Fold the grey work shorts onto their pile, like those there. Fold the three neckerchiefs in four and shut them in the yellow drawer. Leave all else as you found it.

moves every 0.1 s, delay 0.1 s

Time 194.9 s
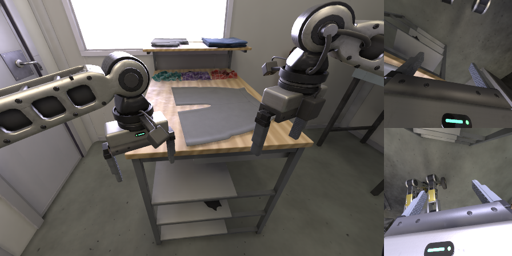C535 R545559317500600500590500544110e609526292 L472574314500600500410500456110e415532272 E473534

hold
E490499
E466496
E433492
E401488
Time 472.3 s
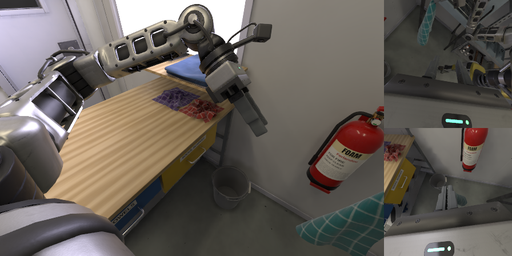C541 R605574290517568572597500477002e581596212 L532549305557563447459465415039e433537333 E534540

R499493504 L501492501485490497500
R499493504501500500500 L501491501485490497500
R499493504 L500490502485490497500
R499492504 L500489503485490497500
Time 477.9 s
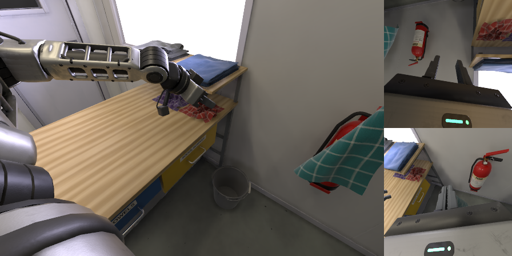C541 R599531314515558580598500482002e600563238 L512568361562566542451492587039e409523320 E534540

R499497501 L496506496495498502500
R499495502501499499500 L492511493491495504500
R499495503 L492511493491495504500
R500496502 L494508494493497502500
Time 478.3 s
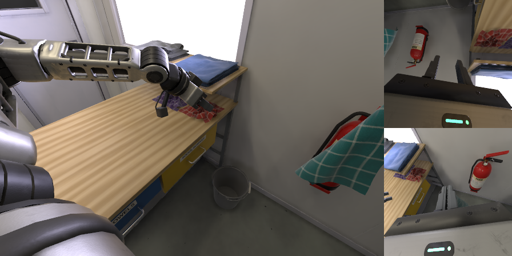C541 R599529314514558581598500483002e600562238 L510571359558572539447497585039e409523320 E534540

L497504496
hold
L500500500
hold
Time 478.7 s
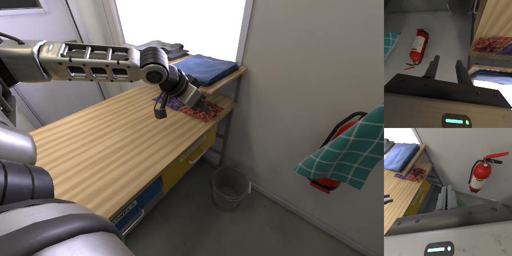C541 R599529315514557581598499483002e600561239 L509572358557574536446500584039e409524320 E534540

hold
hold
hold
hold
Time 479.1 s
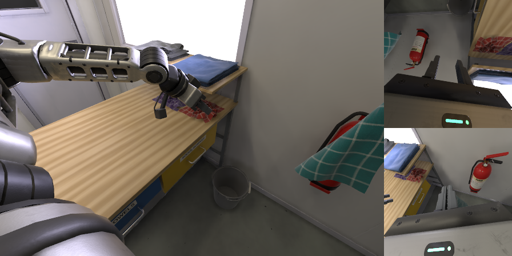C541 R599529315514557581598500483002e600561239 L509572358557574536446500584039e409524320 E534540

hold
hold
hold
hold
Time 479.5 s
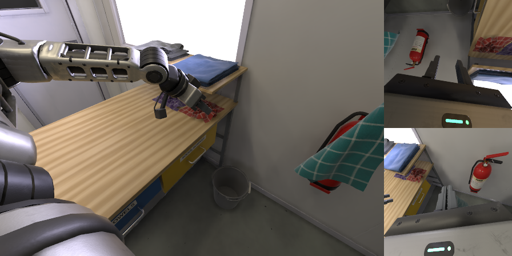C541 R599529315514557581598500483002e600561239 L509572358557574536446500584039e409524320 E534540

hold
hold
hold
B507500500
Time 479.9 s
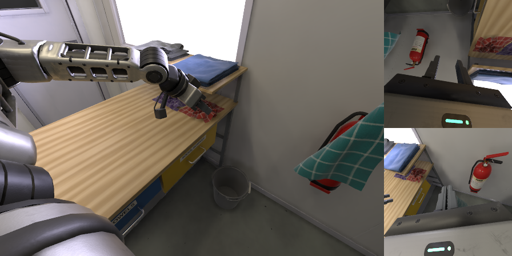C541 R599529315514557581598500483002e600561239 L509572358557574536446500584039e409524320 E534540

B521500500
B533500500
L502503503499500501500 B536500499
B527500499
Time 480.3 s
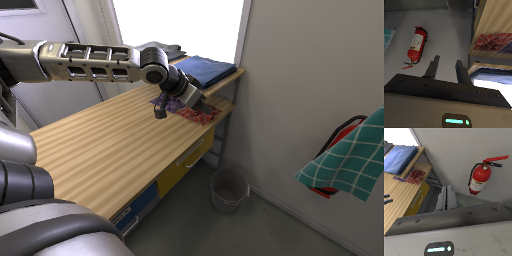C541 R599529315514557581598500483002e598561237 L509572358557574536446500584039e407524318 E534540

B512500501
B502500505
B499500511
B501500519
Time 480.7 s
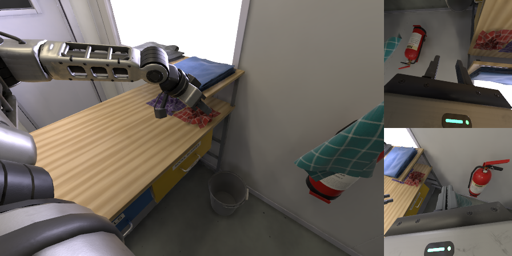C541 R599528315514557581599499483002e600561239 L509572358556574536446500584039e409523321 E534540

B504500527
R499500502 L499500500 B506500534
B507500540
B508500546
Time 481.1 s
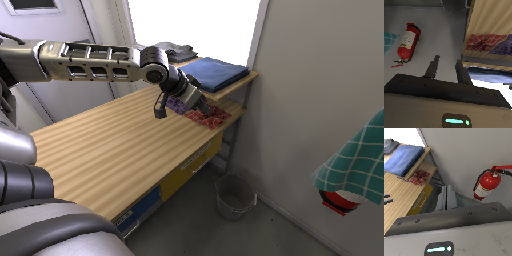C541 R598529315514557581599500483002e600561237 L509573358556575536446500584039e410524321 E534540

B509501552
L499500501 B510501558
R499500501 B510501564
L499500500500499500500 B511500569
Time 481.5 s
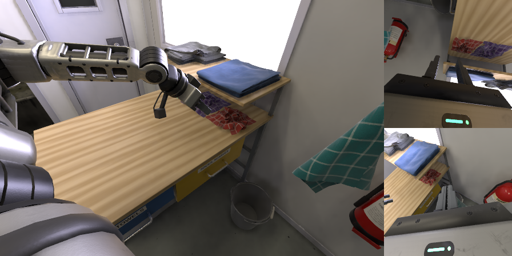C541 R598529315514557581598500483002e600561236 L509573358556574536446500584039e410524321 E534540

B512500573
B512501576
B512501579
B513501582
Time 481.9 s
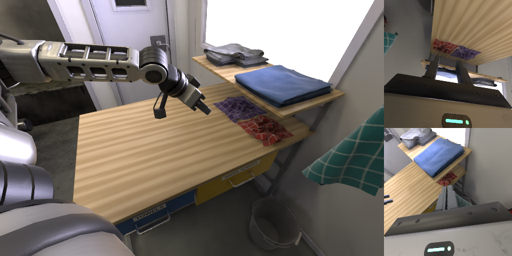C541 R598529315514557581598500483002e600561236 L509572358556574536445500584039e411524322 E534540

B514501584
R500500500 B514501585
B514501585
L499500500 B514501585
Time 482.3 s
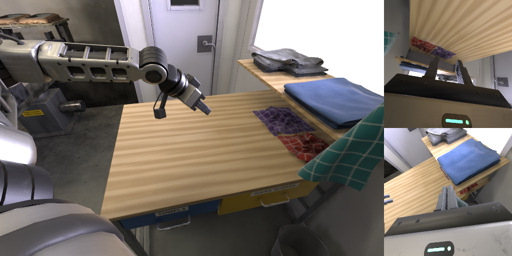C541 R598529315514557581599500483002e600561235 L509573358556574536445500584039e411524322 E534540

B514501585
B513501584
B513501581
B513501579
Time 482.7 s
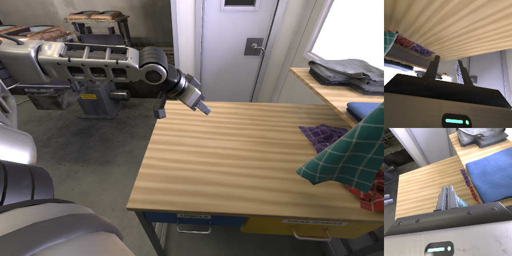C541 R598529315514557581598500483002e600561235 L508573358556574536445500584039e411524322 E534540

B512501576
B511501572
B511501567
R500500499 B510501562
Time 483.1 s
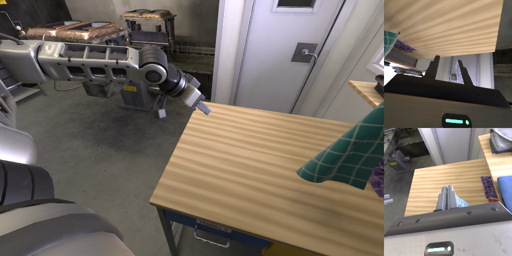C541 R598529315514557581598499483002e600561236 L508573358556574536445500584039e410524321 E534540

L501500500 B509501557
L501500500 B508500552
R500499499 B508500546
B507500539
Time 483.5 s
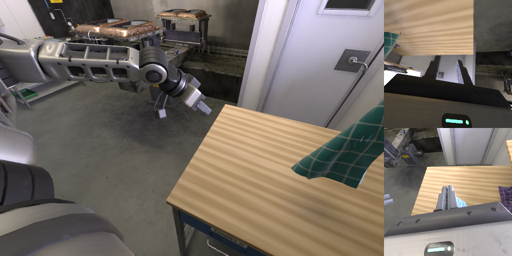C541 R598529315515557581598499483002e600561237 L509573358556574536445500584039e410524321 E534540

L501500500 B505500532
R500500499 B504500525
B503500518
R501500499 L501500500500501500500 B502500511
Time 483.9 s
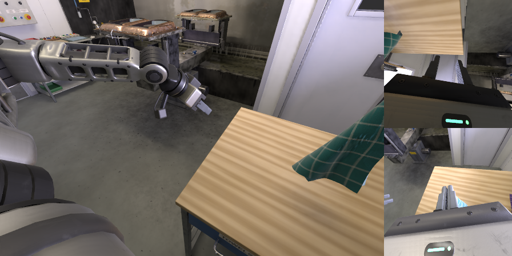C541 R598529315515557581598499483002e600561238 L509572358556574536445500584039e409524320 E534540

hold
hold
hold
hold
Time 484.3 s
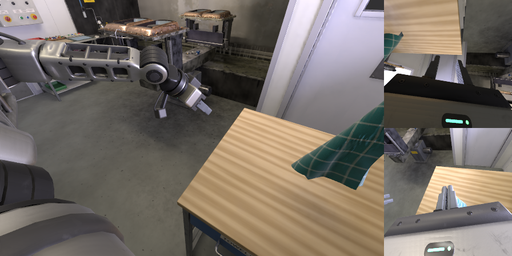C541 R598529315514557581598500483002e600561239 L509572358556574536446500584039e409524320 E534540

hold
hold
E486502
L499500500 E458507
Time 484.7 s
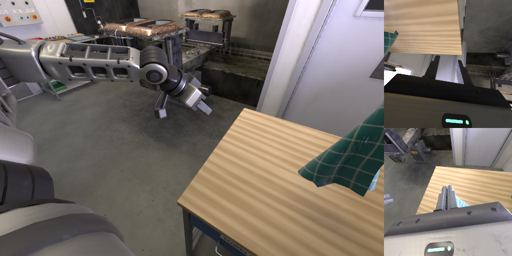C541 R598529315514557581599500483002e600561239 L509573358556574536446500584039e408524320 E534540

E425513
E399517
E391518
E404516
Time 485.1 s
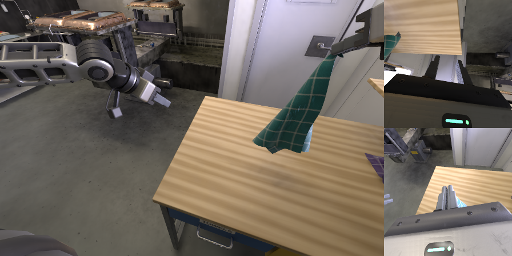C544 R567527342489557581599500514002e591560270 L468571356543574551423500564039e384523289 E517543

R499500500 E435511
hold
hold
hold
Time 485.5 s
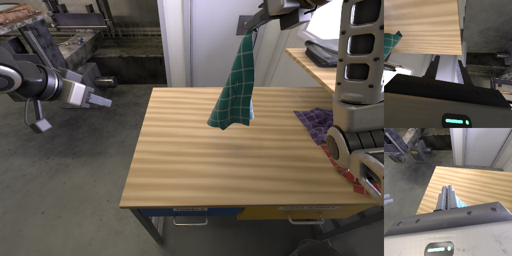C546 R532526357467557575591500540002e576559295 L434570343527574561408500540039e372521256 E501546

hold
hold
hold
hold
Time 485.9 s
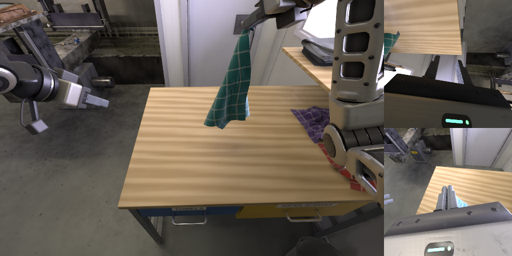C546 R531526357466557575591500541002e575559296 L433570343526574561408500539039e372521254 E500546

hold
hold
hold
hold
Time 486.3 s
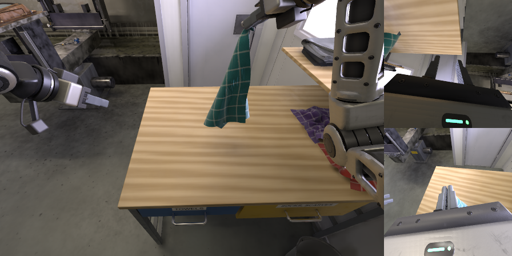C546 R531526357466557575591500541002e575559296 L433570343526574561408500539039e372521254 E500546

hold
hold
hold
hold
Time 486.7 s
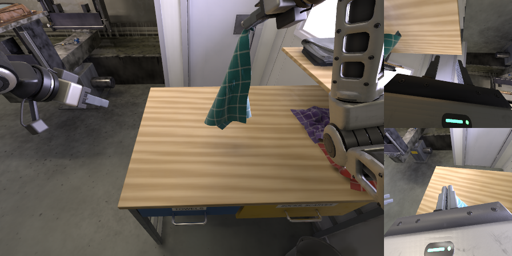C546 R531526357466557575591500541002e575559296 L433570343526574561408500539039e372521254 E500546

hold
hold
hold
hold
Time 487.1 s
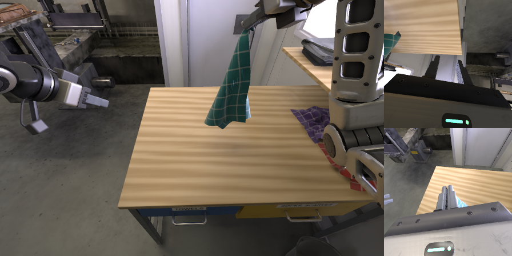C546 R531526357466557575591500541002e575559296 L433570343526574561408500539039e372521254 E500546

hold
hold
hold
L501500500
R498500502500501500500 L507502498502499499500
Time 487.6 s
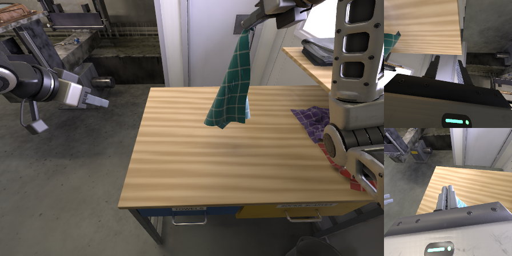C546 R531526357466557575591500541002e575559296 L433570343526574561408500539039e372521254 E500546

R496500503500503500500 L515505495503498499500
R493501505501506500500 L523509491505497499500
R490501507501508500500 L531512489507497498500
R488501508501510501500 L538514487509496497500
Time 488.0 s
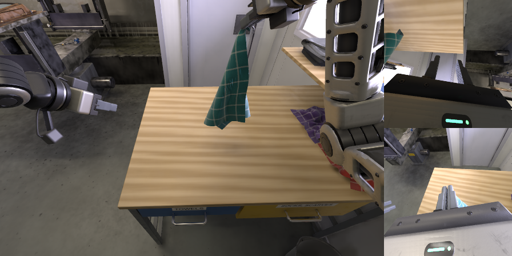C546 R529527359471557577594499535002e574559296 L441573340525570566407499536039e372522256 E500546

R487500508501511501500 L542515487510496497497
R487501509501511500500 L543514489510495496500
R487501509501512500500 L543513492511495496497e525514545
R488501509501512501500 L542511495511495496500e532518547
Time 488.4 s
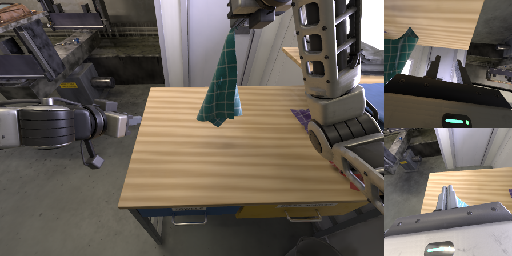C546 R524527363484556581598499520002e568557299 L458579335523559577405499530035e378526269 E500546

R488501508502511501500e491497503 L541510497511495496500e538522546
R488502508502511500500e484494504 L539509499510494497500e544525543
R488500508501510500500 L538508502510493498500e549526539
R488501508501510500500 L537509503509492499500e553527534
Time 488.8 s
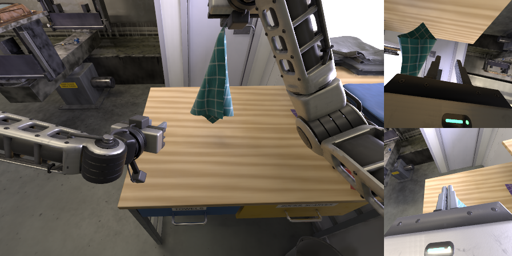C546 R519527367498554584600500503002e562554300 L476584333519545587402500522035e394534288 E500546

R488501508502510500500 L536508503509491499500e555528527
R488501507502509500500 L536507504509491500500e555525521
R488500507501509500500 L535507505509491500500e554525514
R489501507501510500500 L534507505508491500500e552522509
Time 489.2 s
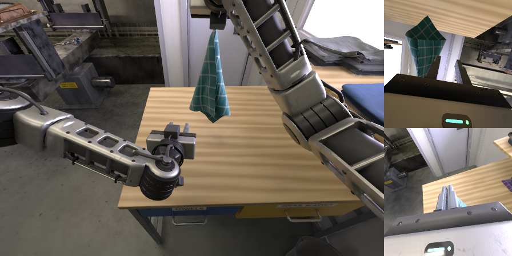C546 R513528370511552585599500487002e552551302 L493588335506531595400498507035e423549301 E500546

R489501507502509500500 L533506506508492499500e549519504
R490501506502508500500 L530504507508493499500e543514501
R492500505501507500500 L525503507507493500500
R493500503500506500500 L518502506505495500500
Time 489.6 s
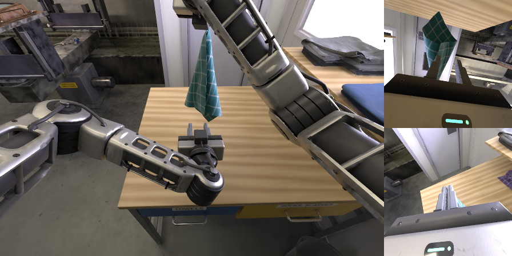C546 R509528373521550584597500476002e547548302 L505589338496522598400499496035e438554302 E500546

R495500502500504500500 L512501504503497499500
L506500502
L502500501501500500500
L500500500
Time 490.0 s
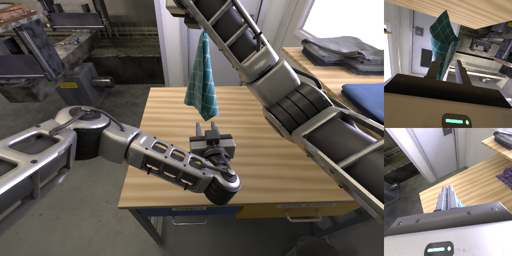C546 R508528374525550583596500471002e543546302 L509590339492518598400500492035e447557301 E500546

hold
hold
hold
hold
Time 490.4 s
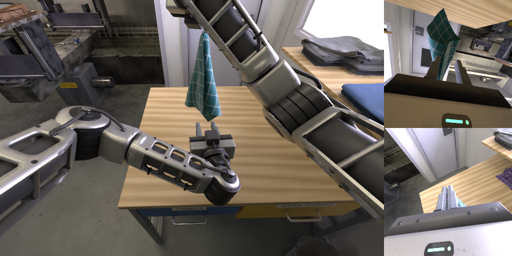C546 R508528374525550583596500471002e543546302 L509590339492517598400500492035e447557301 E500546

hold
hold
hold
hold
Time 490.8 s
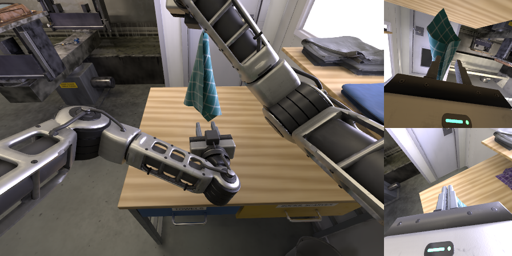C546 R508528374525550583596500471002e543546302 L509590339492517598400500492035e447557301 E500546

hold
hold
hold
hold
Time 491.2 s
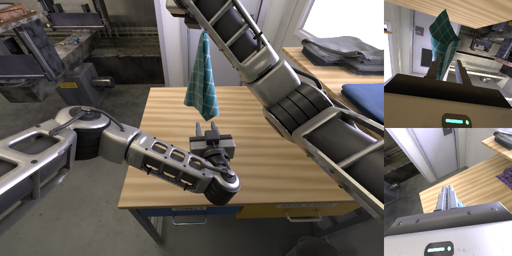C546 R508528374525550583596500471002e543546302 L509590339492517598400500492035e447557301 E500546

hold
hold
hold
hold
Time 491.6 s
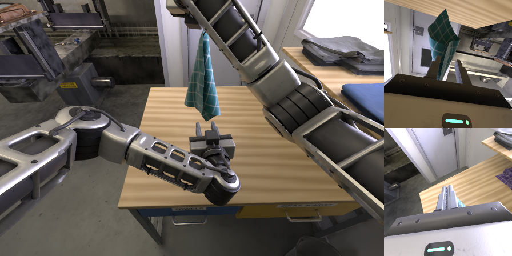C546 R508528374525550583596500471002e543546302 L509590339492517598400500492035e447557301 E500546

hold
hold
hold
hold
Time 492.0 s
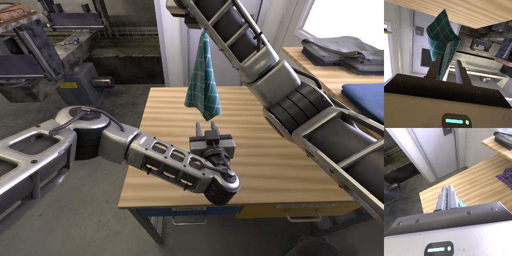C546 R508528374525550583596500471002e543546302 L509590339492517598400500492035e447557301 E500546

hold
hold
hold
hold
hold
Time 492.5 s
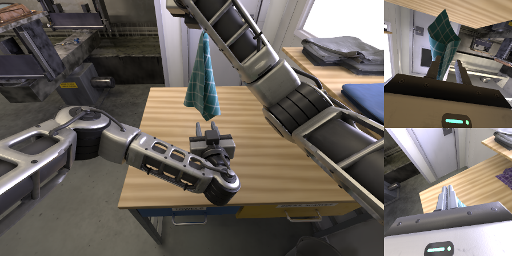C546 R508528374525550583596500471002e543546302 L509590339492517598400500492035e447557301 E500546

hold
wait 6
L500501507500498500497
L499502515500497500493
L497503523500496500500
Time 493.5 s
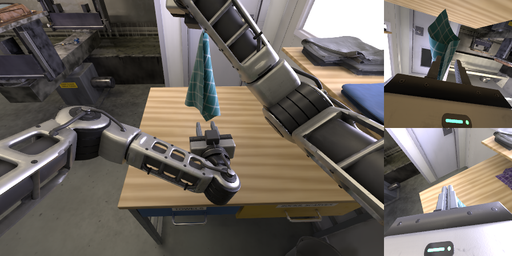C546 R508528374525550583596500471002e544546303 L509590340491517598400500491032e447557301 E500546

L496503529499495500495e504497501
L495504531499494500500e506497501
L495504531500495500500e506499500
L495505531500497500500e504500500
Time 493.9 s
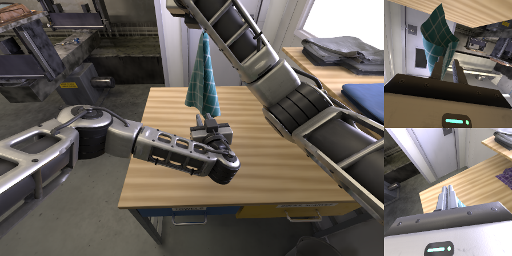C546 R508528374525550583596500471002e543546302 L507591353483518597402500483023e449557301 E500546

L495504530e502499500
L495504525500500500500e500499500
L496503518
L498502509
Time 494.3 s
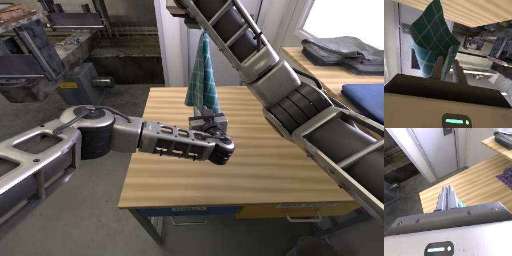C546 R508528374525550583596500471002e544546302 L505593364481517597402500481023e450557301 E500546

hold
R500500500
hold
hold
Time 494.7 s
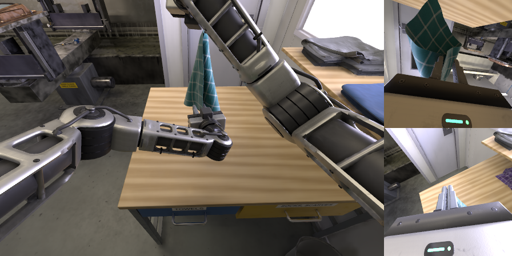C546 R508528374525550583596500471002e544547302 L505594366481517597402500481023e450557301 E500546

hold
hold
hold
hold
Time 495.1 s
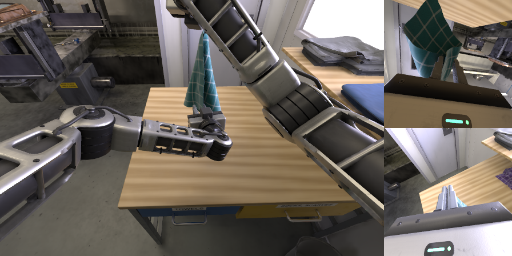C546 R508528374525550583596500471002e544547302 L505594366481517597402500481023e450557301 E500546

L500500500500500500492
hold
L500500500500500500494
hold
L500500500500500500492
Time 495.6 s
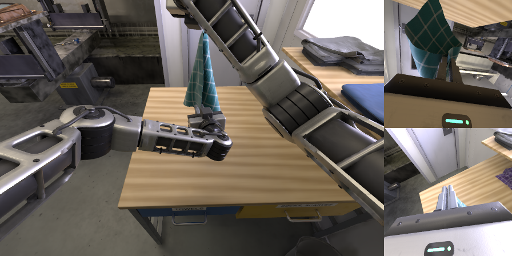C546 R508528374525550583596500471002e544547302 L505594366481517597402500481008e449557301 E500546

hold
hold
hold
hold
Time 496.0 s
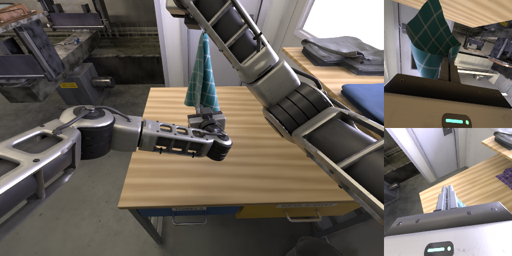C546 R508528374525550583596500471002e544547302 L505594366481517597402500481002e449557301 E500546

hold
hold
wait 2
R501500499500499500500 L498499498499501500500
R502501497499498500500 L495498495498503500500
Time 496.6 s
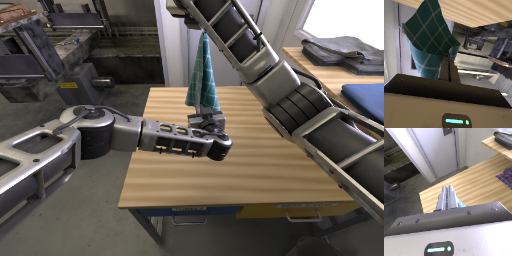C546 R508528374525550583596500471002e544547302 L505594366481517597402500481002e449557301 E500546

R504502494499496500500 L491496492496506500500
R505503492498494500500 L488494490494508501500
R506504491497493500500 L486493488493509501500
R507504491497492500500 L485493487493510501500
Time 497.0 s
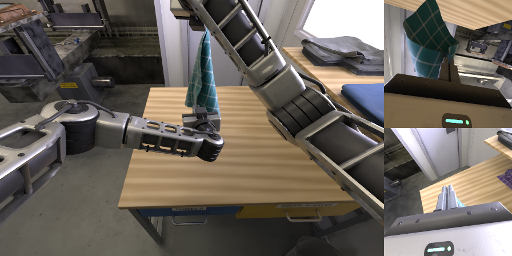C546 R509529371519552583598500478002e548550302 L501592362490524597400498491002e437552303 E500546

R507505490497491500500 L485492486493510501500e464481500
R507505489496491500500 L485491486492510501500
R507505489496492500500 L486492486492511501500
R507505489497492500500 L486492486492511501500
